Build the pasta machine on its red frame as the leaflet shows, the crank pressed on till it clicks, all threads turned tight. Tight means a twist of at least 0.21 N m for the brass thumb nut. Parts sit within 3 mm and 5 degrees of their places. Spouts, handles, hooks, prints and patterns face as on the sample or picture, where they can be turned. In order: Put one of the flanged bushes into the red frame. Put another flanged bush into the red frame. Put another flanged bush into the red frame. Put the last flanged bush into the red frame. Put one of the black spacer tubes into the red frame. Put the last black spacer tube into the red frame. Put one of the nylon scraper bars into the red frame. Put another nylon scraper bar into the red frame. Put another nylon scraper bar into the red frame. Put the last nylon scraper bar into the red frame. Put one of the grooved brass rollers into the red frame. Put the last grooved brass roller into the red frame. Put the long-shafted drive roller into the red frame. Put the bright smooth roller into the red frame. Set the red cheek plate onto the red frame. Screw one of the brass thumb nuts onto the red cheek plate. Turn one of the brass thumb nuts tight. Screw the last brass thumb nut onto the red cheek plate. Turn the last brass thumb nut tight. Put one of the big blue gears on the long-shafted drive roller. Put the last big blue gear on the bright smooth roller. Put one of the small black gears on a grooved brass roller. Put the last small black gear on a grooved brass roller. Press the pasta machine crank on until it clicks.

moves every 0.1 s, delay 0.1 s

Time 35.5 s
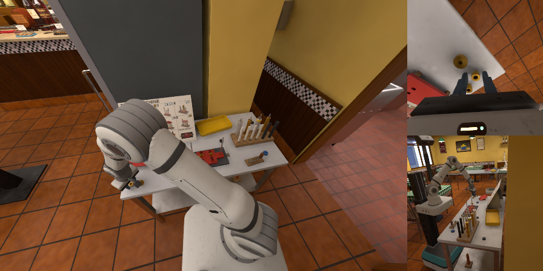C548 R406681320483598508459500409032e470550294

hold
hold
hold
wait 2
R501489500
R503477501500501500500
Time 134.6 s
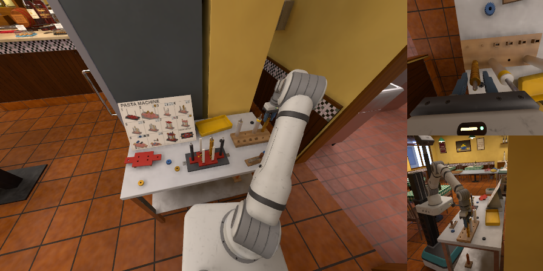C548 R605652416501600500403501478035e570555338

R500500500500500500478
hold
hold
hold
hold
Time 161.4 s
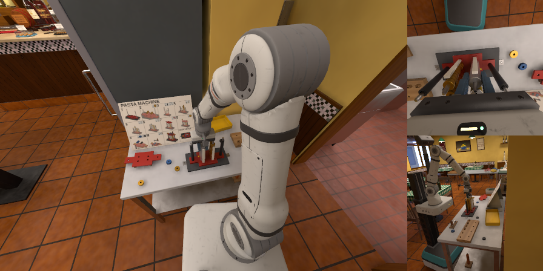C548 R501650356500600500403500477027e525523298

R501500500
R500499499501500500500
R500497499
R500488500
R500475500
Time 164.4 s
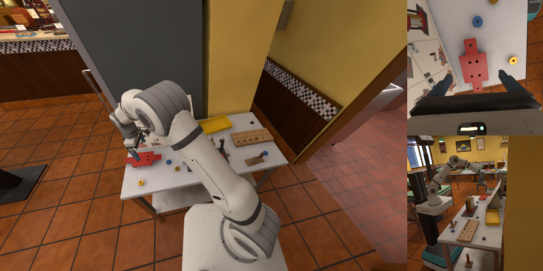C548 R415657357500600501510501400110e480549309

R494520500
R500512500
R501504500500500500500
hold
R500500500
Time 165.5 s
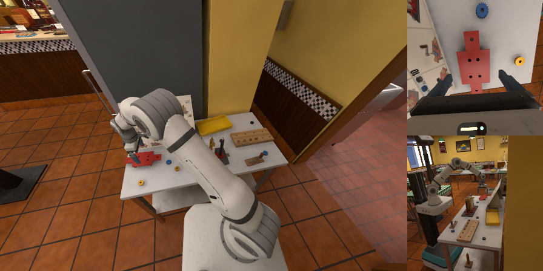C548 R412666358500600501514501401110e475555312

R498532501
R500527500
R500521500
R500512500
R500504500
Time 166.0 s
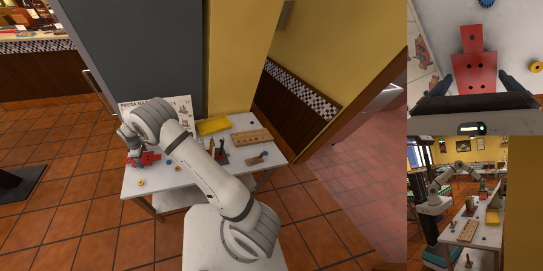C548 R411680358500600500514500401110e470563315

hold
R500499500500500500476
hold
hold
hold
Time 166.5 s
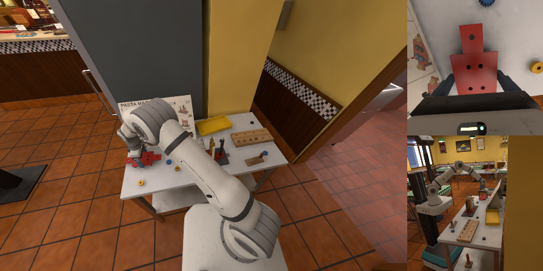C548 R411680358500600500514500401096e470563315

hold
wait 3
R500488500
R501475500
R504458500
R510448500
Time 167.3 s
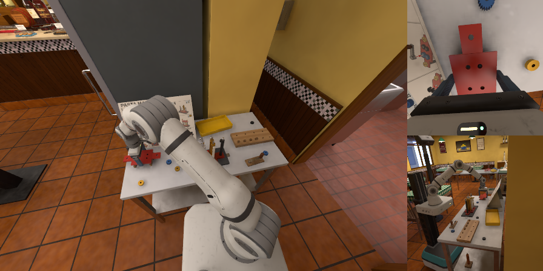C548 R412672358500600500514500401095e473558314

R520446500
R531450500500499500500
R541459500
R548466501500499500500
R552471501500498500500
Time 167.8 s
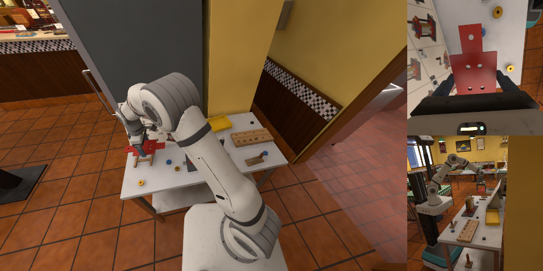C548 R425650359500600501515501401095e485544309

R554472501
R554473501500498499500
R553473501
R553473501500499499500
R554473501500499500500
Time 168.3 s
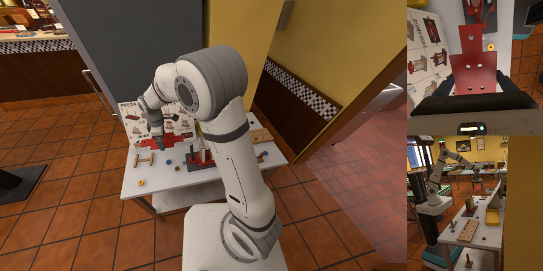C548 R452637360500600501518501402095e504530302

R555475501500498500500
R555477501
R556482501500498499500
R558487501500498499500
R559493502
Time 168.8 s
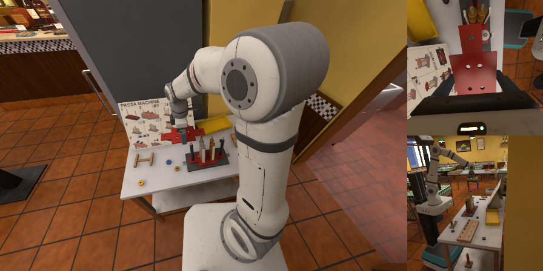C548 R480626360500600501521501402095e522522292

R558499502500499499500
R551506502500498499500
R541511501
R525515501
R511516501500500500500
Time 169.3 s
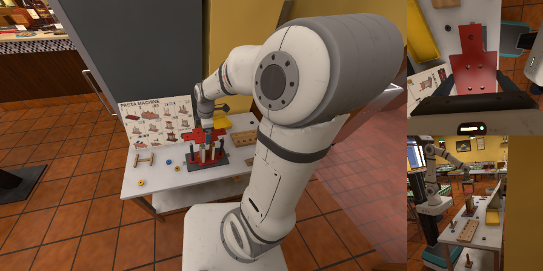C548 R505628361500600501523501403095e531520286

R503511500
R500504500
hold
hold
hold
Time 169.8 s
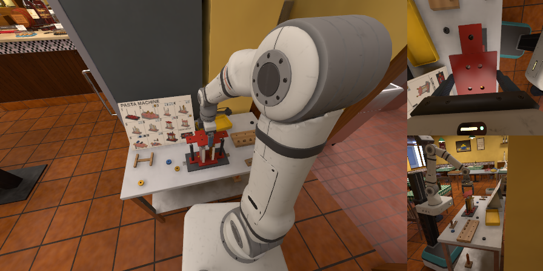C548 R506632361500600501523500403095e531520289

R501503500
R501507501
R501509501
R500508500
hold
R500501500
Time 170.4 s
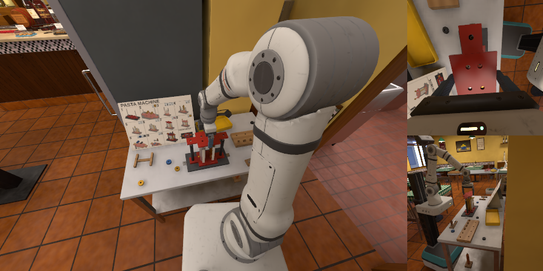C548 R507636362500600500523500403095e530521291

hold
hold
hold
R500502499
R501505500
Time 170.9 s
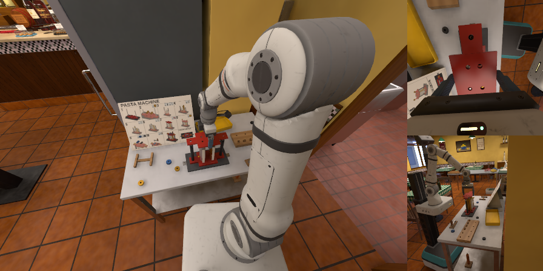C548 R507636362500600501523501403095e530521291

R501507500
R500506500
hold
R500501500
hold
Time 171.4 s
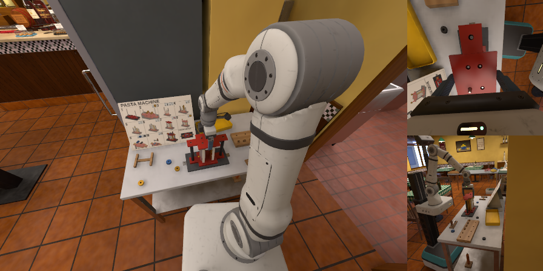C548 R507639362500600501523500403095e529521293

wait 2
R500502499
R500506499
R500509499
R500509500
R500506500
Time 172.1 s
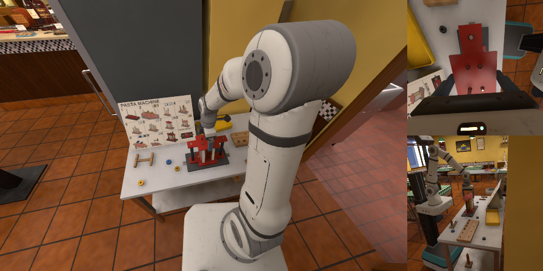C548 R507642361500600501523500403095e529522294

hold
hold
R500500500
R500501500500501500515
hold
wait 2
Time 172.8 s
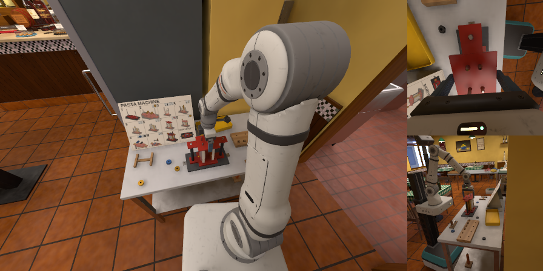C548 R507643362500600500522500403102e529522296

R500497500
R500488500
R500477500
R499469499
R496469498500500500460
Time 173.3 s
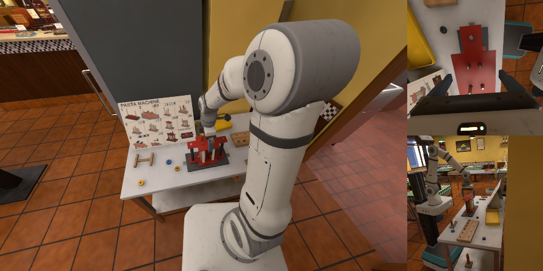C548 R507639362500600501522500402110e530521293

R487480495500501500460
R477494490500503500460
R465507485500505500460
R457514481500506500461
R452517479499506500500
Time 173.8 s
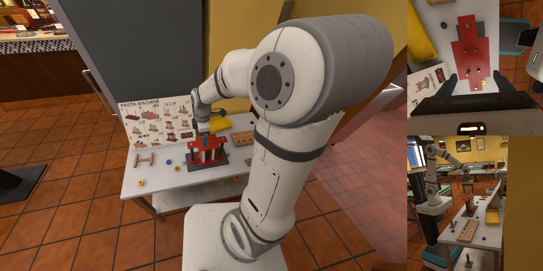C548 R496632357501600501517501402076e527520288

R451517479499506500500
R452519480500506501500
R454524480500506501500
R461533482500505501500
R469541487500504500500
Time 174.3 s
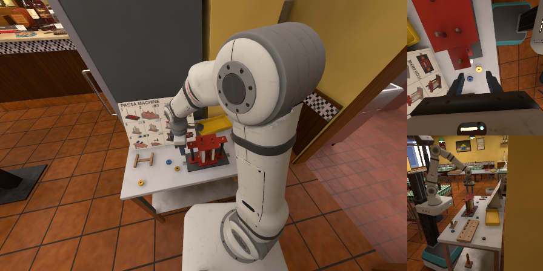C548 R472642346501600501507501400050e515524293

R481545492
R490544496500501501500
R497535498500501501500
R499523499
R500511500
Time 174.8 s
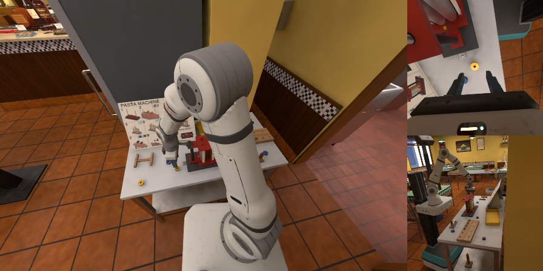C548 R465662343500600500504500400050e505530301

R500504500
hold
hold
hold
R499508501500500500492
R498517501
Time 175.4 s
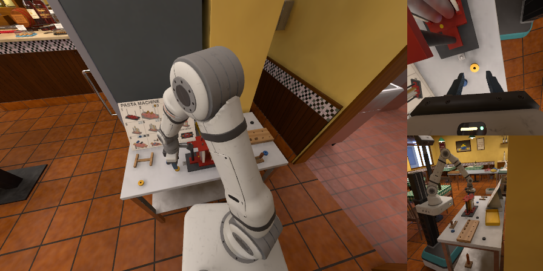C548 R465665343500600501504501400050e503532303

R498527502
R498531502
R499529501
R499523501
R499515500
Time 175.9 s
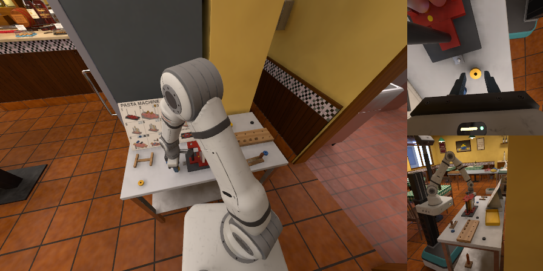C548 R464679344500600500504500400042e495539311

R500510500
hold
hold
hold
R500500500500500500478
hold
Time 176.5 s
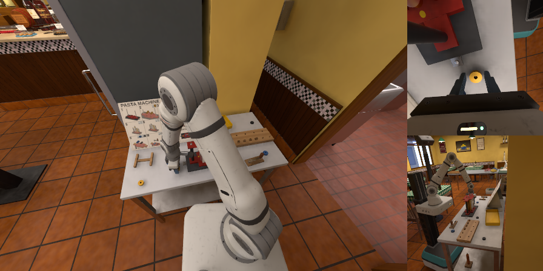C548 R464682344500600501504501400042e494541312

hold
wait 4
R500499500500500500493
hold
hold
R500500500
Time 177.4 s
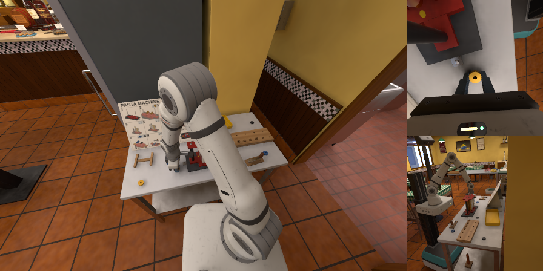C548 R464682344500600500504500400027e494541312

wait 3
R500488500
R500475500
R503459499
R506450498
R512446497
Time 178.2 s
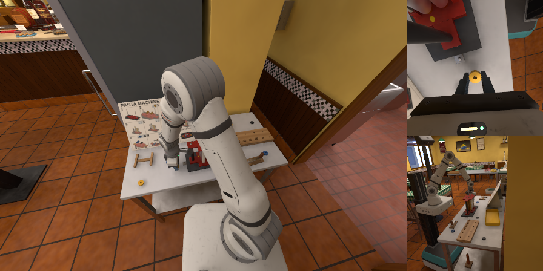C548 R464670344500600501504501400027e502533304

R519447495
R527450495
R532453495
R538458498
R541462503
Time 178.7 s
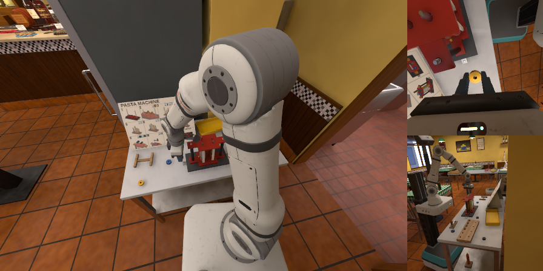C548 R475647342500600501504501400027e517523291

R544468511
R546472518
R547477524
R547479527
R547481528
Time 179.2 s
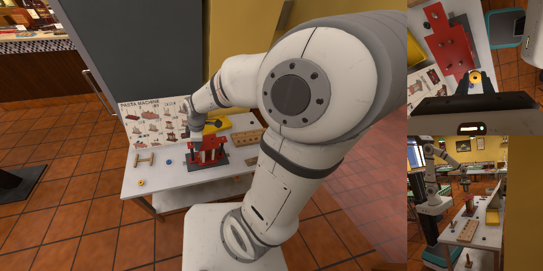C548 R499630349500600500504500400027e532518280

R547481528
R546482528
R543483527
R536489522
R527496517
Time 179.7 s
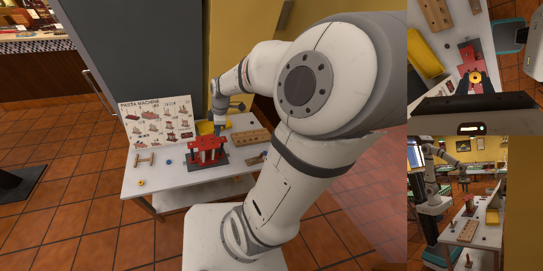C548 R521621363500600500504500400027e536519282

R516506510
R507513505500499500500
R502511501
hold
hold
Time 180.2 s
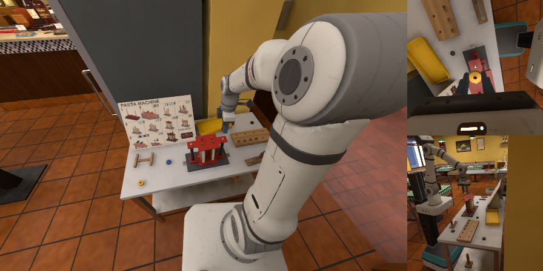C548 R527624366500600500504500400027e536519285

hold
hold
R500508500
R500517500
R501524499
R501525499
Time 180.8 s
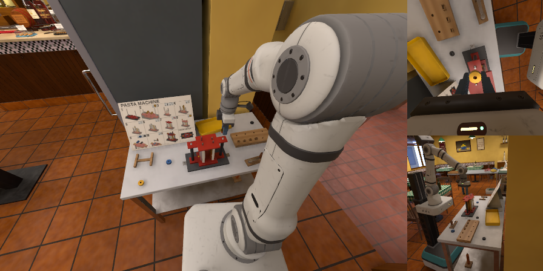C548 R527627366500600500504500400027e536520287

R501521499
R500516500
R500511500
R500508500501502500500
R500505500500511500500
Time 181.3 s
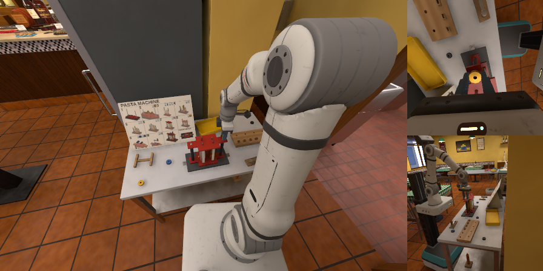C548 R527637366500600500504500400027e535521293

R500502500500523500500
R500502500500539500500
R500502500500551500500
R500502500500557500500
R500502501500558500500
